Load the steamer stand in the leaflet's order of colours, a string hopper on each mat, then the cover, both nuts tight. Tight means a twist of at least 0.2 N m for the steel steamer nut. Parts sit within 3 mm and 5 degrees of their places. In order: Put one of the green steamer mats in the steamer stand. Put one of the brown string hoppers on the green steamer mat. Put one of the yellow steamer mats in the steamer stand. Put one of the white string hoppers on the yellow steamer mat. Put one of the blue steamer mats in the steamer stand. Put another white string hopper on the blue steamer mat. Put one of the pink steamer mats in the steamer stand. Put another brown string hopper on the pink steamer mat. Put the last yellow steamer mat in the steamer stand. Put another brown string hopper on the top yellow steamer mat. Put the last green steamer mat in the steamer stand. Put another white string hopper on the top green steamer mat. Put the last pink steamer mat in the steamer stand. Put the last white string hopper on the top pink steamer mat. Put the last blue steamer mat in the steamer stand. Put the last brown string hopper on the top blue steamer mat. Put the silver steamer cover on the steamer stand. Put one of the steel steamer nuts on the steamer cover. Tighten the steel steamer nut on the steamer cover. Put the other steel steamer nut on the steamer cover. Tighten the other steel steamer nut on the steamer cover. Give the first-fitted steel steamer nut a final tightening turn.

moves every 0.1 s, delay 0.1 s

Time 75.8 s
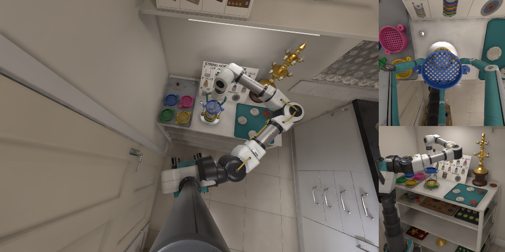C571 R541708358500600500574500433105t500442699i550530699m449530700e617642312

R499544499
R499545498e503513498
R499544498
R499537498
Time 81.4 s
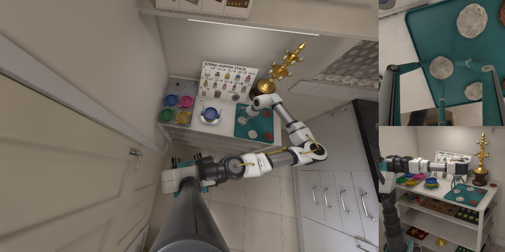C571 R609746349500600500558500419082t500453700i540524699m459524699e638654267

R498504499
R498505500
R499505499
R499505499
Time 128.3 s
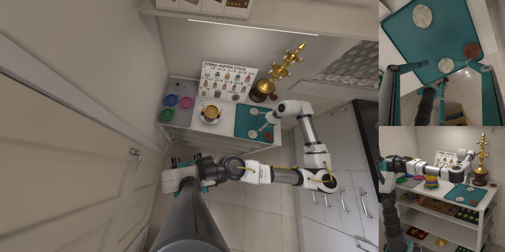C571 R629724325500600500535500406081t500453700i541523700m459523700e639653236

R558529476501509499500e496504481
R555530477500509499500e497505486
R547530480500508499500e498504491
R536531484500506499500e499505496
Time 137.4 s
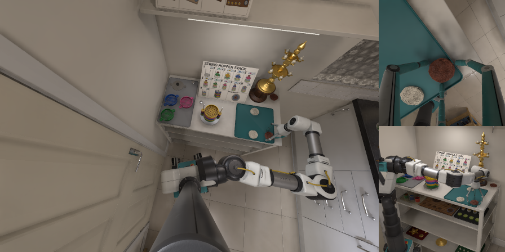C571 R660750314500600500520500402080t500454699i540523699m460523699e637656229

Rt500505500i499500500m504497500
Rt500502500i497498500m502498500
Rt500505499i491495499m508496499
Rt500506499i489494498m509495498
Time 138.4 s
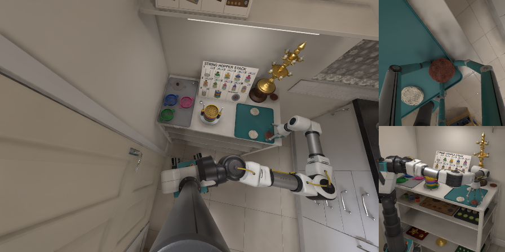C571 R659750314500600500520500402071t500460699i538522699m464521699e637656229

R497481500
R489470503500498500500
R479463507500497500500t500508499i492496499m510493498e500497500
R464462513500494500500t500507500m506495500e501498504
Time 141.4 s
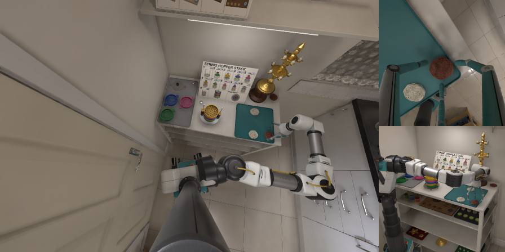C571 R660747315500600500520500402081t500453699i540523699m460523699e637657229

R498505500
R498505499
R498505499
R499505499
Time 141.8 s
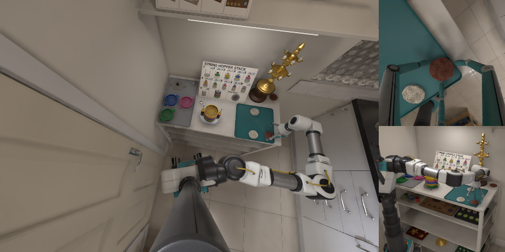C571 R660749315500600500520500402081t500453699i540523699m460523699e637657230

R499505500
R499505500
R499505500
R499498499
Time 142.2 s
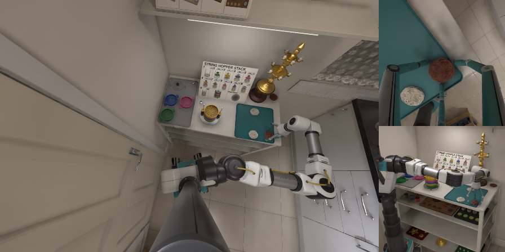C571 R660751315500600500520500402081t500453699i540523699m460523699e637657230

R499498499m499500501
hold
hold
Rm499501501
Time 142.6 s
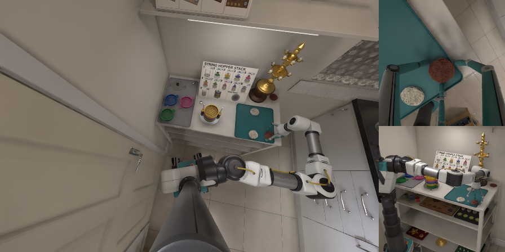C571 R660751315500600500520500402081t500453699i540523699m460523699e637657230

hold
Rt500502500i499499500m501500500
Rt500505500i496497500m505498500
Rt500505500
Rt500505500i500501500m504498500
Rt500501500i498499500m501499500
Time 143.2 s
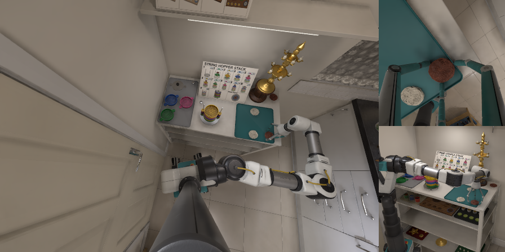C571 R660751315500600500520500402074t500458699i539522699m463522700e637657230

Rt500505499i492496499m507496499
Rt500506499i489494499m509494498
Rt500507499m510494498
hold
Rm509495499
hold
Ri490494499
hold
R499496500
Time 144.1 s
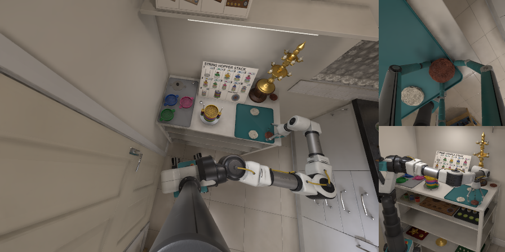C571 R660751315500600500520500402071t500460699i538522699m464521699e637657230

R499488500
R495478501
R486468504500498500500
R474463508500496500500t500507500i493497499m510493499e501497503
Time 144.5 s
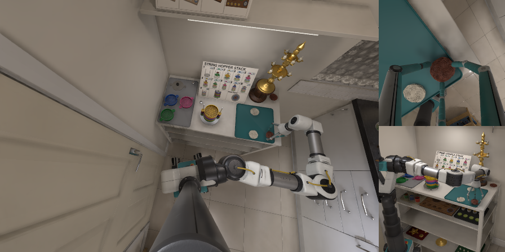C571 R660747315500600500520500402060t500463699i530517699m468519699e637656230

R459462514499494500500t500503500i497499500m504497500e501498507
R448463519500492500500t500495501i506504501m494504501e502499510
R440466521499491500500e504499516
R452474516500493500500m494503501
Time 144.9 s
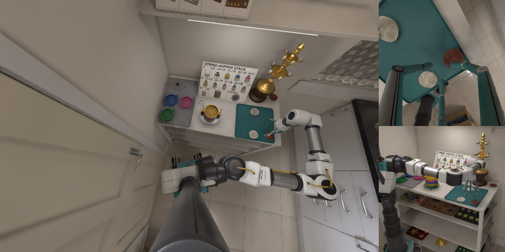C571 R647735320500600500527500404058t500464699i530518699m470518699e637655230

R471484509
R488493503
hold
hold
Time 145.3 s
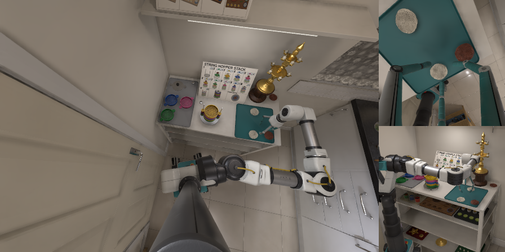C571 R638731324500600500531500405065t500462699i534519699m466519700e638656234

hold
R501500498500497500500t500494500i505503500m495503500e500509501
R504502497500494500500t500491500i507504500m493504500e499508498
R508505496500488500500t500493500
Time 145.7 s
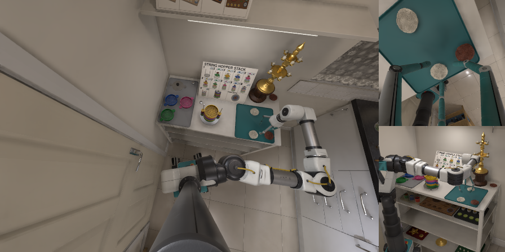C571 R638731324500600500532500405068t500460699i535520699m465520700e638656234

R512506495500483500500
R515508494500479500500
R517510493500477500500
R518511493500476500500
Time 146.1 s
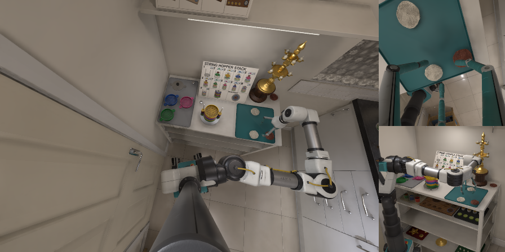C571 R642732322500600500550500413081t500453699i540523699m460523700e638655232

R518512493500476500500e500504497
R518511493500475500500
R518511493500475499500
R518511492500475499500
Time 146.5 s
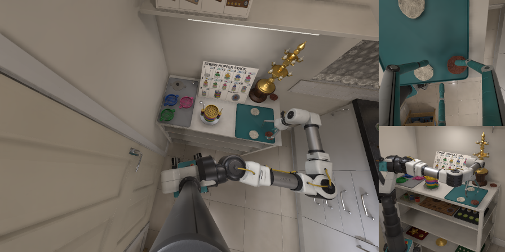C571 R648736320500600500569500428081t500453699i540523699m460523700e638656231

R518511493500475499500
R518511493500475500500e500503500
R517511493500476500500e500504501
R517511493500477500500e500504500
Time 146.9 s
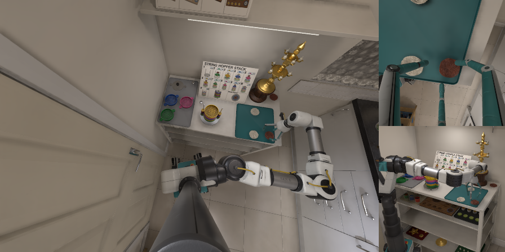C571 R655741317500600500588500453081t500453699i540523699m460523700e637656230

R515510494500478500500e501504502
R512510495500482500500e500501503
R508509496500487500500e501502503
R504506498
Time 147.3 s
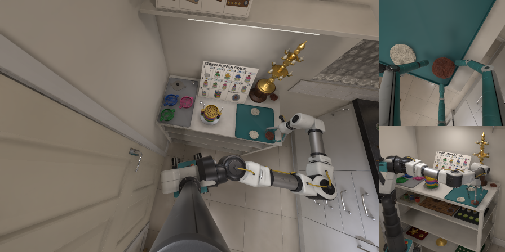C571 R660744316500600500597500475081t500453699i540523699m460523700e637657230

hold
hold
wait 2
R499500499
R498502499
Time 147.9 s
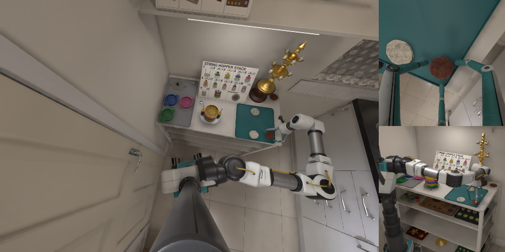C571 R660746315500600500598500479081t500453699i540523699m460523700e637657230

R498504499
R498504500
R499505500
R499505500
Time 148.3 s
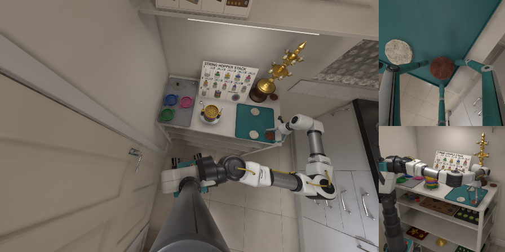C571 R660747315500600500598500479081t500453699i540523699m460523700e637657230

R499505499
R499505499
R499505499
R499505500
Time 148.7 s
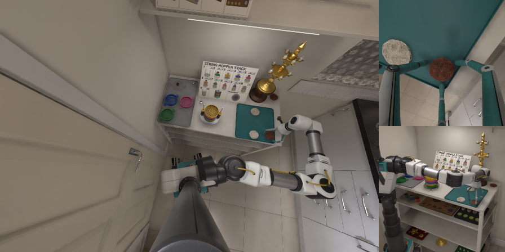C571 R660749315500600500598500478081t500453699i540523699m460523700e637657230

R499505500
R499498499
R499498499
hold
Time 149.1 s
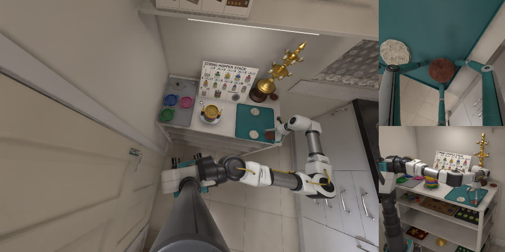C571 R661750316500600500598500478081t500453699i540523699m459523699e638657231

Ri501500501
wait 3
Rt500503500i498499500m503499500
Rt500505500i496498500m504498500
Rt500505500i495498500m504498500
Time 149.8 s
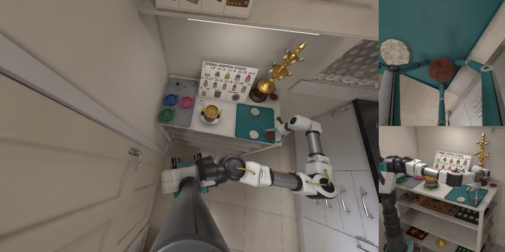C571 R661750315500600500598500478080t500454699i540523700m460523700e637657231

Rt500505500i495498500m504497500
Rt500502500i498499500m502498500
Rt500506499i492495498m508495498
Rt500507499i491494498m510495498
Rt500508499i490494498m510495498
hold
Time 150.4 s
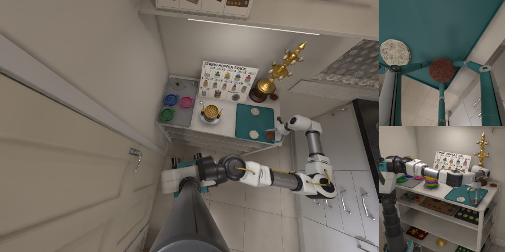C571 R660750315500600500598500479069t500460699i536521699m464520699e637657230

Rt500507499
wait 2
R499490500
R497481500
R489470503500501500500
R478463506500502500500e500497500
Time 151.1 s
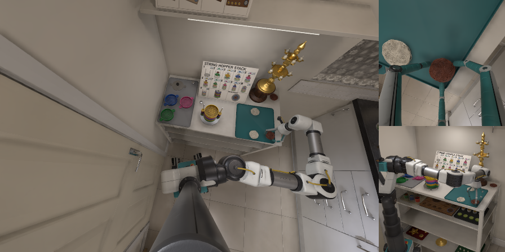C571 R660748315500600500598500479069t500460699i536521699m465521699e637656230

R463461512500504500500e501498505
R450463517500506500500e502499510
R442465521500507500500e503498515
R438466522500508500500e504499521
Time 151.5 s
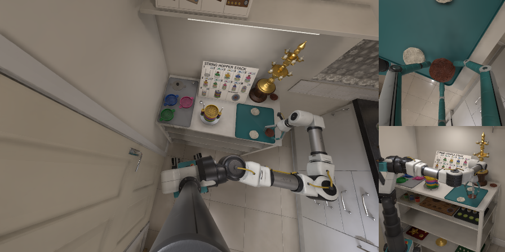C571 R651736319500600500597500475069t500460699i536521699m465521699e637655230

R437466522500508500500
R437466522500508500500
R437467521499508501500i490496499m509494499
R437467522499508501500
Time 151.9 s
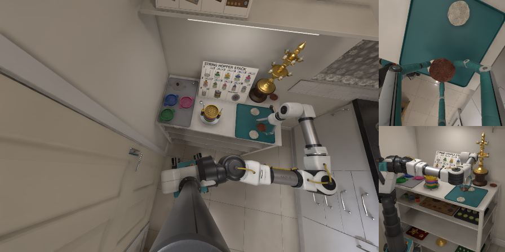C571 R631726326501600501594500466069t500460699i536521699m465521699e639655237

R437467522500508501500e503499541
R437466522500507500500
R437466521500507500500
R437466521500508500500
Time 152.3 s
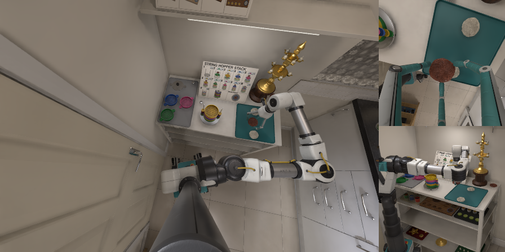C571 R611716333500600500591500458069t500460699i535521699m464520699e640653250

R436468521500508501500
R436470521500508501500
R435472522500508501500i492494498m511495498
R434476522500508500500
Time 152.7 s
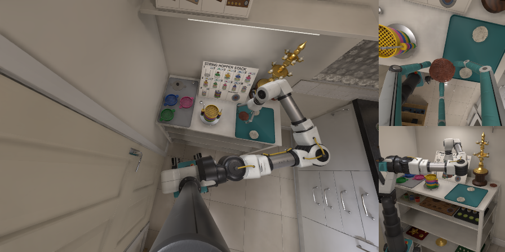C571 R594706339500600500587500451069t500460699i535521699m464520699e638651268

R432480523500508500500
R431485523500508500500
R431490523500508500500
R431494523500509500500i490495499m509495499
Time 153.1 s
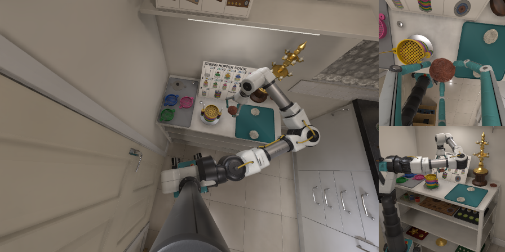C571 R570699348500600500582500443069t500460699i536521699m465521699e632648289

R433498522500508501500
R438501520501508501500
R453506514
R469510508501504500500
